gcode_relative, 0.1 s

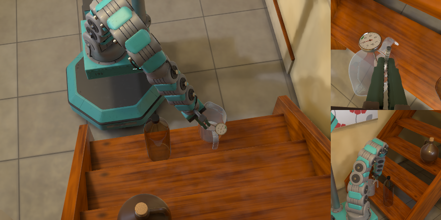R 435 344 9, 14 40 -91, 42 -85 -31, 5. Camera 1263 126 1812, -45 3 -89, 14 99 -3

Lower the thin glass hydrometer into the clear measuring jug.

G91 G1 X-1.0 Y0.2 Z-5.2 A0.0 B0.0 C0.0 S5.8
